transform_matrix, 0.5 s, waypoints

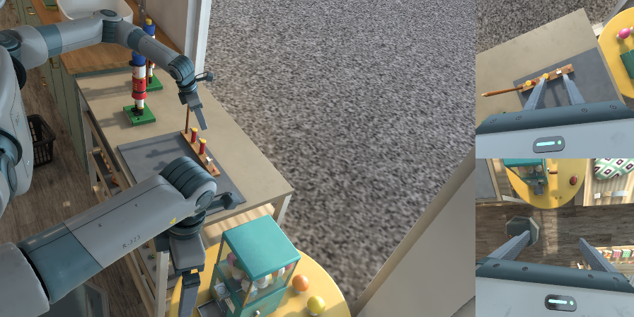R 408 -496 482, 0 0 -100, 0 -100 0, 128. L 695 262 237, 38 -1 -92, -4 -100 0, 44. Base. Camera 284 -872 1168, 35 66 -67, 93 -33 16
right matrix: 1.000 0.000 -0.002 0.408 0.000 -1.000 0.001 -0.496 -0.002 -0.001 -1.000 0.482; gripper: 0.128
left matrix: 0.924 -0.040 0.380 0.695 -0.038 -0.999 -0.012 0.262 0.380 -0.003 -0.925 0.237; gripper: 0.044
base: 0.000 0.000 0.000

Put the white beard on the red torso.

right matrix: 1.000 -0.001 -0.001 0.408 -0.001 -1.000 0.001 -0.496 -0.001 -0.001 -1.000 0.482
left matrix: 0.849 0.200 0.489 0.724 0.173 -0.980 0.102 0.241 0.500 -0.002 -0.866 0.076
